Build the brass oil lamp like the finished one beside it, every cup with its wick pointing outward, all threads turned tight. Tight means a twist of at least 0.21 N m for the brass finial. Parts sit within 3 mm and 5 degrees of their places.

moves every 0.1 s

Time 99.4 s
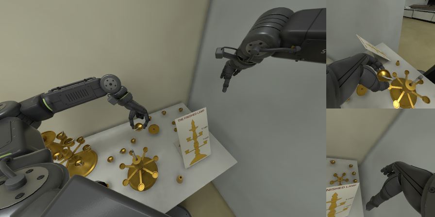C546 R563557341500600500532500595080t513490603i518589604m503590605r489590602l476588586e602507258 L476595316495588452404482477029t512484605i520441605m505443605r492464547l482465543e394560297

L442495459500505496500
L446508456500504495500
L451519454499504495500
L461532454499503494500e484468445
L471542454499502494500t503487498m500504499r500499499
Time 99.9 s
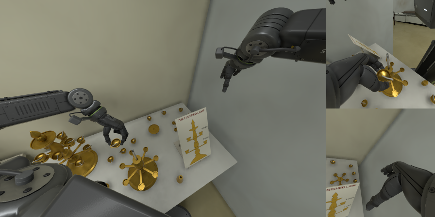C546 R564557341500600500532500595080t513490603i518589604m503590605r489590602l476588586e602508258 L456601300499588452402489482029t512484605i520441605m505443605r492464547l482465543e381545271

L484550456500502494500
L495555458500501495500
L506558462500501495500
L513558466500501495500
L518553471500501495500
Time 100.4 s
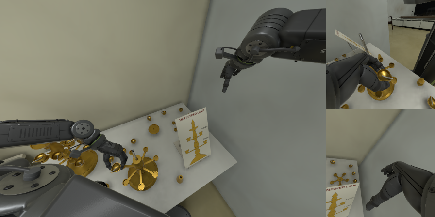C546 R564557341500600500532500595080t513490603i518589604m503590605r489590602l476588586e602508258 L456624284505587451401497484029t513484605i520441605m505443605r492463547l482465542e380543268

L519545477501501496500
L514529485
L509515491501500499500
Lt500487497i499508498
hold
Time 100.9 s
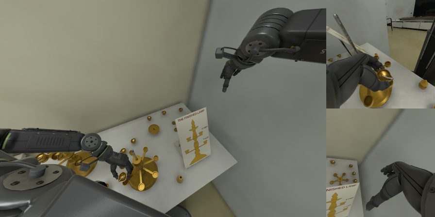C546 R564557341500600500532500595080t513490603i518589604m503590605r489590602l476588586e602508258 L460634279507587452401500485029t513484605i520441605m505443605r492463547l482465542e382550274

hold
hold
L501505495499499500500
L502511492499498501500
L502515490499498501500
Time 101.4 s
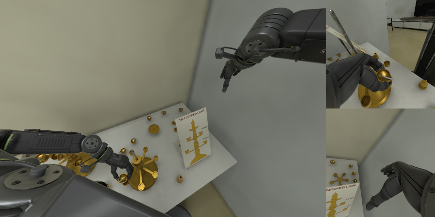C546 R564557341500600500532500595080t513490603i518589604m503590605r489590602l476588586e602508258 L461636278508587451401499483029t512484604i520441605m505443605r492463547l482465542e382551275

L502515492
L501512495500499500500
L501510497
L501508498t503487498
L501507499
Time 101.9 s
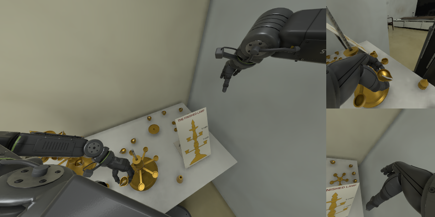C546 R564557341500600500532500595080t513490603i518589604m503590605r489590602l476588586e602508258 L461641277508587451402499482029t513484604i521441605m505444605r492463547l482465542e383554277

hold
hold
Lt500487497i498509498m501500500
hold
hold
Lt500494499i499504499
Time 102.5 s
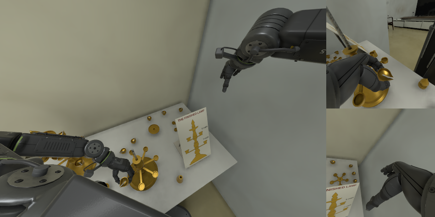C546 R564557342500600500532500595080t513490603i518589604m503590605r489590602l476588586e602508258 L461642277508587451402499482028t514484604i520441605m506445605r492463547l482465542e383555277

Lt500500501i501500500m499500500
Lt500501500i500499500m499499500
Lt500501500i500498500m500498500
Lt500501500i500498500m500497500
Lt500502500i500497500m500497500
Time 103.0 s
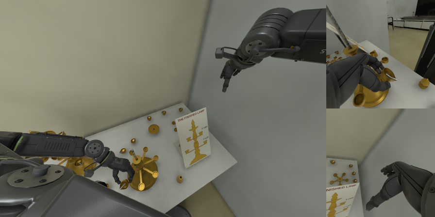C546 R564557341500600500532500595080t513490603i518589604m503590605r489590602l476588586e602508258 L461642277508587451402499482033t514486605i521438605m505443605r492463547l482465542e383555277

Lt499507500i500492500m500488500r500501503l500501502
Li500492500m500487501l500501504
Lt499504500r500502506l500501503
Lr500500503l501501505
Li499499500r500499503
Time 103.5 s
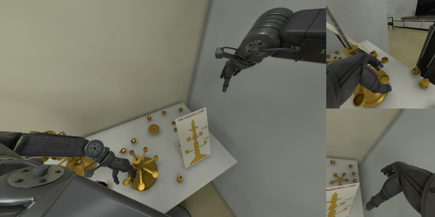C546 R564557341500600500532500595080t513490603i518589604m503590605r489590602l476588586e602508258 L461642277508587451402499482050t513492605i521430605m505430606r492465552l482467548e383555277

Lr500500502
hold
Ll500500501
L500499499r500501501
L500497499
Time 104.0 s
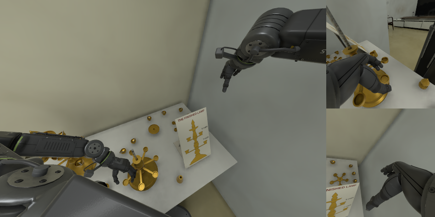C546 R564557341500600500532500595080t513490603i518589604m503590605r489590602l476588586e602508258 L461642277508587451402499482050t513492605i520430605m505430606r492466554l482467550e383555277

L500493499
L500487499r500500501
L494479497500498500500
L483472492499495499500
L467468487498489498500
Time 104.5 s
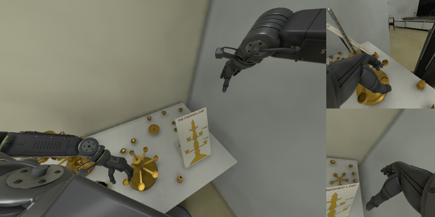C546 R564557341500600500532500595080t513490603i518589604m503590605r489590602l476588586e602508258 L458635276510587451402499479050t513492605i520430605m505430606r492466555l482467550e382549273

L453469483496483496500e493450438
L442472482496478495500
L436475482497476494500
L432478483498475494500e509471417
L430480483499474495500e515483420
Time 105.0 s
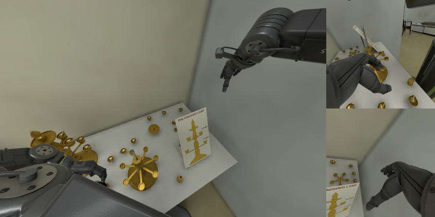C546 R564557342500600500532500595080t513490603i518589604m503590605r489590602l476588586e602508258 L434624270530583454413504451050t513492605i520430605m505430606r492466555l482467550e381531245

L428484484500474496500
L426487485501474498500
L425491487502475500500
L424495488502476502500
L424499490502476503500e506509479
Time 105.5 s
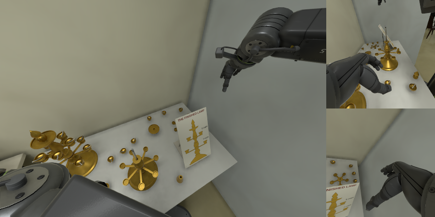C546 R564556342500600500532500595080t513490603i518589604m503590605r489590602l476588586e602508259 L405620267545584469435507424050t513492605i520430605m505430606r492466555l482467550e387529222

L424504491503477505500e503513485
L425510493503477507500e500524486
L427517495503478508500e499534486
L430524496502479509500e498545487
L433531497502479510500e498552490
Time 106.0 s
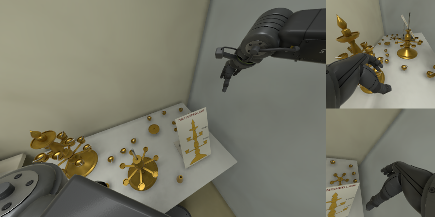C546 R564557342500600500532500595080t513490603i518589604m503590605r489590602l476588586e602508259 L376626266545588486461506408050t513492605i520430605m505430606r492466555l482467550e387540216

Re500499499 L438539497501480511500e499554495
L443547498500480512500e500557500
L450554498499481512500e502561504
L456559498499481512500e506562507
L464560497498482512500e508560509
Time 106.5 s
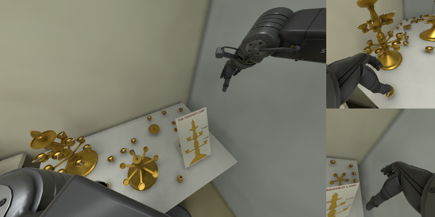C546 R564556342500600500532500595080t513490603i518589604m503590605r489590602l476588586e602508259 L354646266534594498486503401050t513492605i520430605m505430606r492466555l482467550e388563216

L472557496498484511500
L481545496498488509500
L490528497
hold
hold
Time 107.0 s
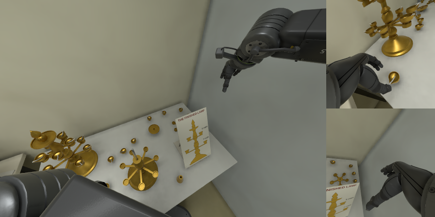C546 R564557342500600500532500595080t513490603i518589604m503590605r489590602l476588586e602507258 L348660265526596500499500400050t513492605i520430605m505430606r492466555l482467550e390578219

L500501499500499501500
hold
L501501500
L505506501
L510513503
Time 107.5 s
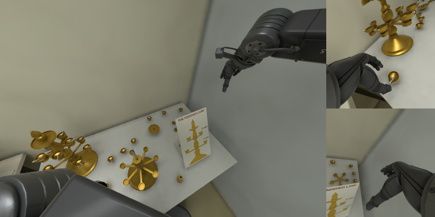C546 R564557342500600500532500595080t513490603i518589604m503590605r489590602l476588586e602507259 L348661265526597500500500400050t513492605i520430605m505430606r492466555l482467550e390578219

L514520503
L515524503
L513525501
L509521500
L506514500
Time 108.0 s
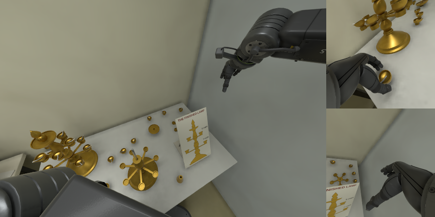C546 R564557342500600500532500595080t513490603i518589604m503590605r489590602l476588586e602507259 L353670266526597500500500400050t513492605i520430605m505430606r492466555l482467550e393584220

hold
hold
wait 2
Lt500496500i500505500m500505500
hold
Lt499496500i500505500m500505500
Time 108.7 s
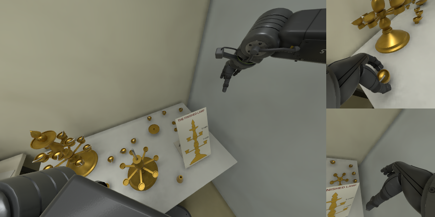C546 R564557342500600500532500595080t513490603i518589604m503590605r489590602l476588586e602507259 L353672266526597500500500400044t513490605i520433605m505433606r492466555l482467550e393586220

Lt499496500i500505500m500506500
Lt500496500i500505500m500506500
Lt500496500i500505500m500506500
Lt500496500i500505500m500506500
Lt500495500i500505500m500506500
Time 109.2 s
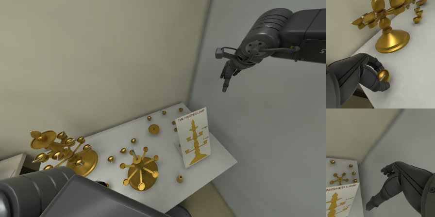C546 R564557342500600500532500595080t513490603i518589604m503590605r489590602l476588586e602507259 L353672266526597500500500400032t513486605i520440605m505441606r492466555l482467550e393586221

Lt500499499i500501500m500501499
Lt500493499i500501500m500502499
Lt501488498i500503499m500504498r500500498l500500498
Lt501486498i499505499m500506498
L500496499m500507498r500500497l501500498
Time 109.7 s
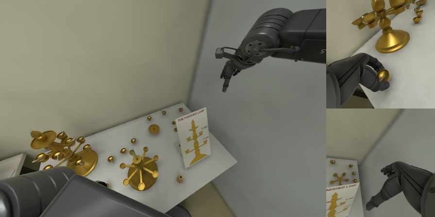C546 R564557342500600500532500595080t513490603i518589604m503590605r489590602l476588586e602507259 L353672266526597500500500400030t513484605i520441605m505441606r492466554l482467549e393586221

L501491499t501487497i499507498m500508497l501500498
L505483497499502500500r500500498
L513475492499505500500r500500498l500500498e498474479
L522471489499511500500
L529472486498517500500m500507498r500500498l500500498
